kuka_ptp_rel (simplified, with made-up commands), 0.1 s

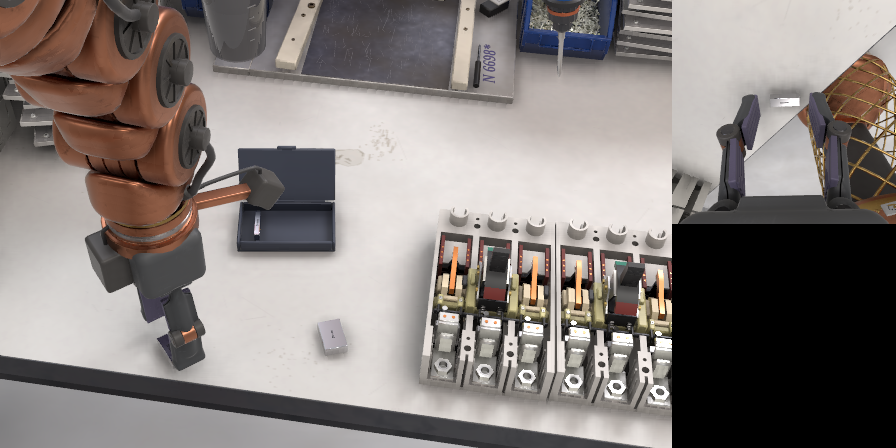R joints -38 12 2 25 -4 14 42, 448 302 34, 0 0 -100, -5 -100 0, 46. Torso joints 548. Camera 276 -159 675, 40 55 -73, 81 -59 1

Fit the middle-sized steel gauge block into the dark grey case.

PTP_REL {A1 0.06, A2 0.20, A3 -0.02, A4 0.05, A5 0.01, A6 -0.27, A7 -0.04}
